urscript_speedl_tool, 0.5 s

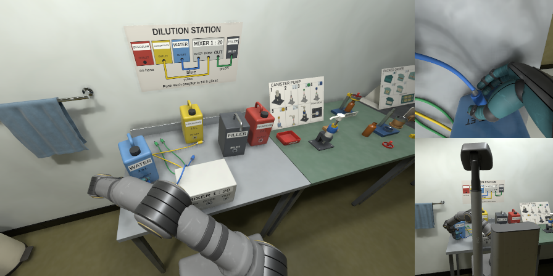R -264 611 407, 50 35 79, -34 92 -19, 31, tips 13 18 104, 20 61 106, 5 61 106. Base. Camera 658, 0 65 76, 100 0 0

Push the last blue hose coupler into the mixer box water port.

speedl(in_tool([0.017, -0.165, -0.040, -0.38, 0.27, 0.27]), a=5)
rq_move(156)
set_thumb([0.000, 0.000, 0.000])
set_index([0.000, 0.000, 0.000])
set_middle([0.000, 0.000, 0.000])
set_base([0.000, 0.000, 0.000])
